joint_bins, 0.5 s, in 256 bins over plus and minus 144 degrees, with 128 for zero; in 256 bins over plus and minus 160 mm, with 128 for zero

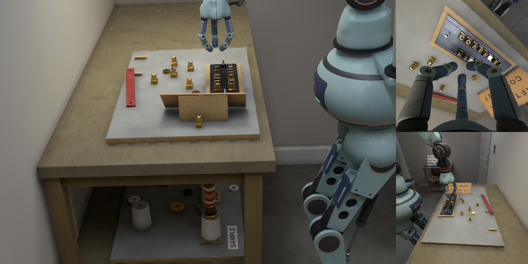R joints 6 17 123 0 35 -101, 394 -47 126, 1 -1 -100, -8 100 -1, 22, tips 0 -19 147, 17 9 147, -17 9 147. Torso joints 316. Base. Camera 390 1538 722, 4 -87 -49, -100 -2 -4

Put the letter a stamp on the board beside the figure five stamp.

111 132 121 118 136 131 39 128 128 128 128 128 128 128 128 128 128 128 128 128
